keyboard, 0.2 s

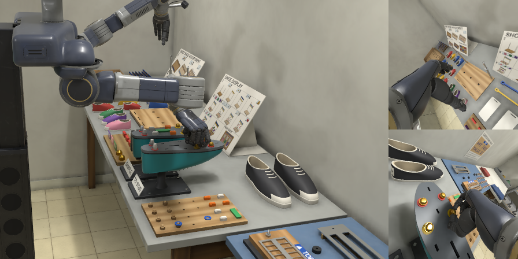R 42 599 1502, 5 100 -2, 83 -6 -56, 5, tips 17 33 106, 18 60 108, 7 45 63, -10 42 56, -22 42 51. L -116 325 2090, 0 100 0, -1 0 -100, 96, tips 15 12 123, 21 -106 124, 4 -106 125, -13 -107 122, -28 -104 102. Base. Camera 753, 2 33 94, 100 -6 0

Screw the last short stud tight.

R> d1 w1 q12 z2 thumb -1 -6 2 index -1 5 2
